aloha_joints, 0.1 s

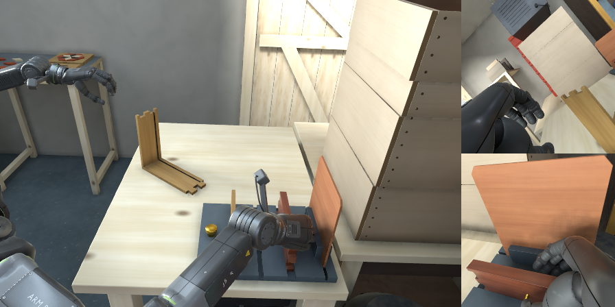R joints 76 77 -59 88 72 -45 72, 616 -477 72, 47 50 -73, 73 -69 0, 44, tips 15 18 124, 21 76 125, 4 76 125, -12 77 122, -27 79 109. L joints 111 80 -80 123 99 -28 3, 490 205 222, 51 -43 -75, -54 52 -66, 36, tips 15 -22 124, 21 -72 125, 4 -72 125, -13 -73 122, -28 -75 109. Torso joints 190. Base. Camera 96 -798 642, 59 61 -53, 73 -68 4
[1.938, 1.403, -1.400, 2.141, 1.723, -0.497, 0.059, 0.37, 0.015, -0.022, 0.124, 0.021, -0.072, 0.125, 0.004, -0.072, 0.125, -0.013, -0.073, 0.122, -0.028, -0.075, 0.109, 1.328, 1.343, -1.029, 1.539, 1.264, -0.791, 1.257, 0.46, 0.015, 0.018, 0.124, 0.021, 0.076, 0.125, 0.004, 0.076, 0.125, -0.012, 0.077, 0.122, -0.027, 0.079, 0.109, 0.190, 0.000, 0.000, 0.000]

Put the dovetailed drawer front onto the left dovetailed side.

[1.938, 1.403, -1.400, 2.142, 1.723, -0.497, 0.059, 0.37, 0.015, -0.022, 0.125, 0.021, -0.072, 0.125, 0.004, -0.071, 0.125, -0.013, -0.073, 0.122, -0.028, -0.075, 0.109, 1.329, 1.344, -1.030, 1.539, 1.264, -0.791, 1.257, 0.32, 0.015, 0.032, 0.124, 0.022, 0.069, 0.126, 0.004, 0.068, 0.126, -0.012, 0.081, 0.122, -0.027, 0.083, 0.109, 0.190, 0.000, 0.000, 0.000]
